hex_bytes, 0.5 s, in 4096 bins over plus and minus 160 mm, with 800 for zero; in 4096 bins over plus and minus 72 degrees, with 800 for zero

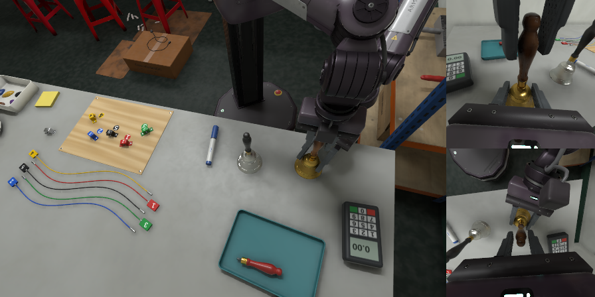R 147 479 256, 0 100 0, 94 0 -35, 31. L 145 574 253, -63 45 -64, -71 0 70, 46. Camera 618, -13 87 47, 99 15 0

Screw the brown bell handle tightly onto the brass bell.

8057FD7F47F37FD172B8E8008008008008008009C7
